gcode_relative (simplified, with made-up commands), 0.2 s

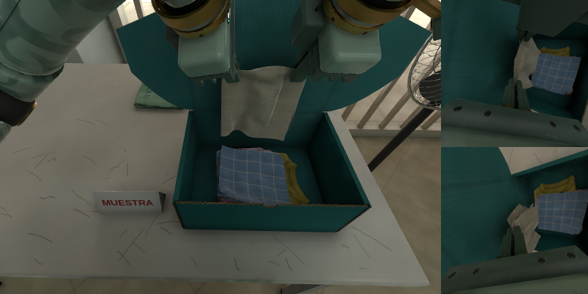R 506 -120 246, 51 7 -86, -86 0 -51, 3. L 504 -17 247, 48 -31 -82, -86 2 -51, 3. Base. Head 0 50. Camera 214 0 414, 64 0 -77, 0 -100 0

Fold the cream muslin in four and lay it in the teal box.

T1 G91 G1 X8.5 Y-0.5 Z-12.9 A0.8 B-3.5 C0.4 S5.0
T2 G91 G1 X8.4 Y-0.4 Z-12.7 A0.3 B-3.7 C0.5 S6.3
